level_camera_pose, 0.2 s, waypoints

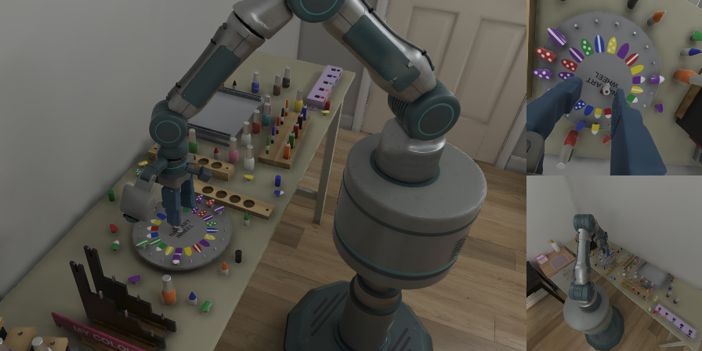R -163 792 773, 0 99 -11, -36 -10 -93, 50. Base. Camera 1672, 3 64 76, 100 -5 0
R459698443500599489464490407050 B500500500

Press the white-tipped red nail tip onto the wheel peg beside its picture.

R457701443500600500445500416050
